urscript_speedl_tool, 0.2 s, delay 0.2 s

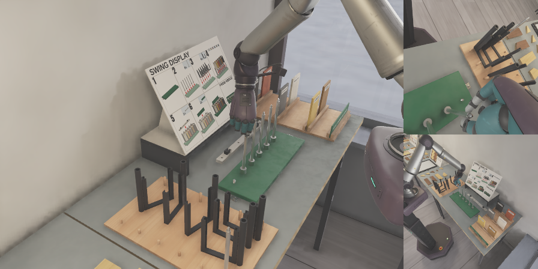R 147 598 988, 2 95 31, -7 31 -95, 2, tips 15 34 124, 16 59 126, 6 43 74, -10 40 66, -21 39 60. Base. Camera 773, 1 53 85, 100 -1 0

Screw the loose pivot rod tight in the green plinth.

speedl(in_tool([-0.006, 0.000, -0.001, 0.01, 0.66, 2.04]), a=5)
rq_move(255)
set_thumb([0.004, 0.028, -0.014])
set_index([0.010, -0.077, -0.019])
set_middle([0.000, 0.001, -0.015])
set_ring([0.000, 0.000, -0.009])
set_little([-0.002, 0.000, -0.011])
set_base([0.000, 0.000, 0.00])
